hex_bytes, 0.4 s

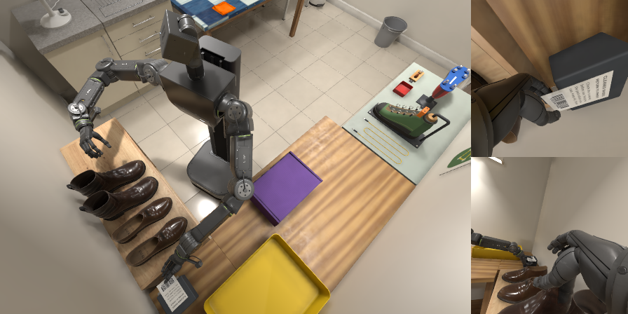R -532 784 406, 64 62 -45, 4 -61 -79, 60, tips 13 4 105, 18 76 105, 3 76 105, -11 77 102, -23 77 91. L -266 1006 -80, -57 6 -82, 15 -97 -17, 22, tips 13 -22 104, 18 -56 105, 3 -57 105, -10 -58 103, -23 -59 92. Base. Camera 1086, 1 90 43, 100 -2 0

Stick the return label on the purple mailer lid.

8008008008008008004227FF8008017FF80C800800800800800800800800800800807802809800800800BAF7FF80A80C8007E8800800811800800800800800800800800800800
